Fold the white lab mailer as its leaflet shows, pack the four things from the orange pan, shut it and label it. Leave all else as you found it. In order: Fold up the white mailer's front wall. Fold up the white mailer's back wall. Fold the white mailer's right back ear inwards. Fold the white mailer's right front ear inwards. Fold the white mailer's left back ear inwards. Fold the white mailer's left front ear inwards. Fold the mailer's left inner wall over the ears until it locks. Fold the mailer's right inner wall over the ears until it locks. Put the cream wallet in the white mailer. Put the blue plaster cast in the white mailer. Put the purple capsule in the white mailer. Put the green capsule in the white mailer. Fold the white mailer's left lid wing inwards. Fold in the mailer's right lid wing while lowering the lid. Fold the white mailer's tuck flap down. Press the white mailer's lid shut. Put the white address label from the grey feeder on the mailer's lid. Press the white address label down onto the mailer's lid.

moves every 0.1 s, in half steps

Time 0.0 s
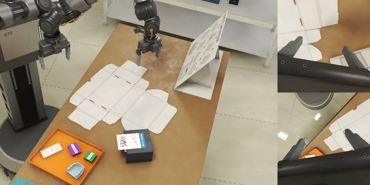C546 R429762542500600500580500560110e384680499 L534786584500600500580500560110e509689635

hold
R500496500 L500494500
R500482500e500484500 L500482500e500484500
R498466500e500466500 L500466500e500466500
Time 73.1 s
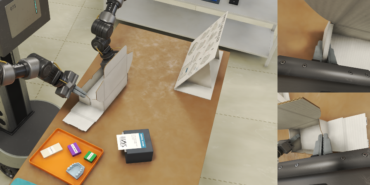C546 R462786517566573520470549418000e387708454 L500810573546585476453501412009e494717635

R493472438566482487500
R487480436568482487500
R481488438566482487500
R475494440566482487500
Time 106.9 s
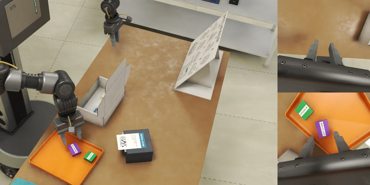C546 R455800466507599489415500447053e396707459 L493780607516598492457500410030e491690669

hold
R500528500
R500554500
R500558502500500502500
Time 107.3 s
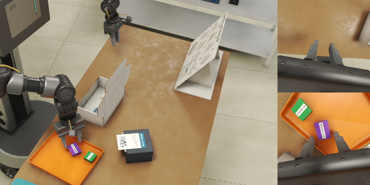C546 R454806466507599489415500447053e397710459 L493780607516598492457500410030e491690669

R502542500e510520504
R500532502e508512504
R498528500
R498518500
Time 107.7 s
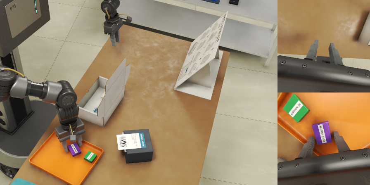C546 R455813466506599489415499447053e399714460 L493780607516598492457500410030e491690669

hold
hold
R500498500500500500496
hold
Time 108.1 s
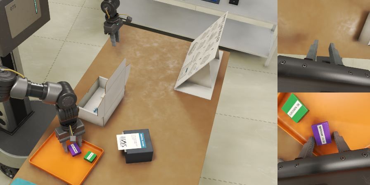C546 R455813466506599489415500447050e399715460 L493780607516598492457500410030e491690669

hold
R500500500500500500496
hold
R500500502500500500496
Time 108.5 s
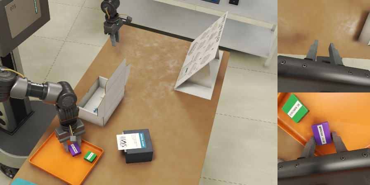C546 R455813466506599489415500447041e399715460 L493780607516598492457500410030e491690669

hold
R500500500500500500496
hold
R500500500500500500496
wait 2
R500496500
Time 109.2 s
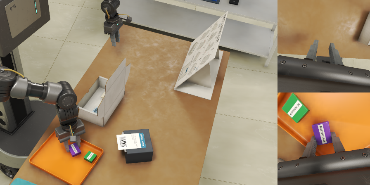C546 R455813466506599489415500447039e399715460 L493780607516598492457500410030e491690669

R500476500
R500452500
R500430500
R498424500
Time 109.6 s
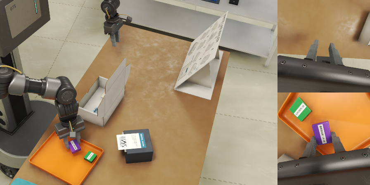C546 R455805466506599489415500447039e397710459 L493780607516598492457500410030e491690669

R498446500500500500500
hold
hold
hold
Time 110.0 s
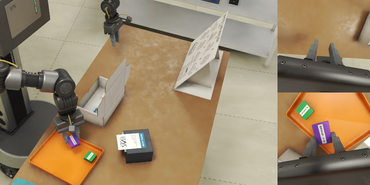C546 R455798466507599489415500447039e396706459 L493780607516598492457500410030e491690669

hold
R490486524500474500500
R480472548500448500500
R475464560500434500500
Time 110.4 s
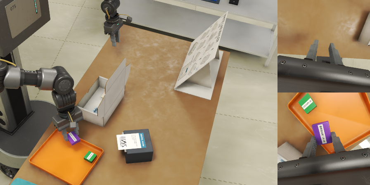C546 R453796470508599490426500433039e394704458 L493780607516598492457500410030e491690669

R477466564500436500500e482468496
R493472582502446500500e510472512
R511480604502456500500e540478530
R533488622500474502500e572484553
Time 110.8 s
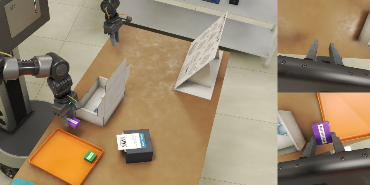C546 R451790487512599495457500410039e396698461 L492780607516598492457500410030e491690668

R547496626e587492567
R555500626e593494581
R555500626
R555500626
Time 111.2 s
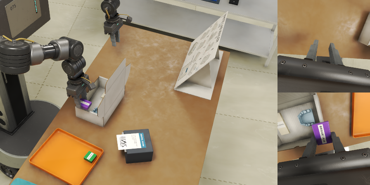C546 R461790512511599494461499408039e414697477 L493780607516598492457500410030e491690668

R551502622
R547516614
R541534596
R525562560
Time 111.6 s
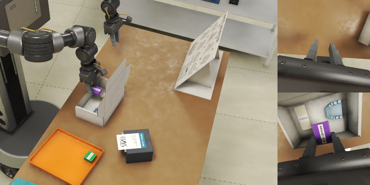C546 R471793536511599494460499408039e428701496 L493780608516598492457500410030e491690668

R512582522
R500584500e510556502
R498572496e506546500
R498550498e504532502
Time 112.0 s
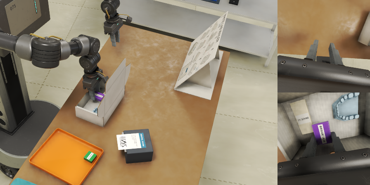C546 R472809538511599495460500408039e432712499 L493780607516598492457500410030e491690668

R500536500500500498510
R500516502500498498509
hold
R498500498500500500500
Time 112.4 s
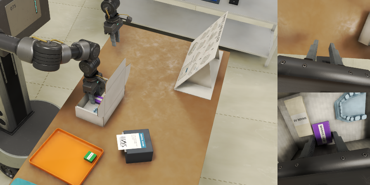C546 R472813539512599495461500408048e432715499 L493780607516598492457500410030e491690669

hold
R500500500
hold
hold
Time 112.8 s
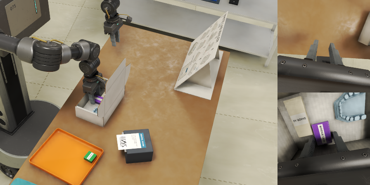C546 R472814539512599495461500408048e432715499 L493780607516598492457500410030e491690669

hold
R500468500
R500434500
R498398498
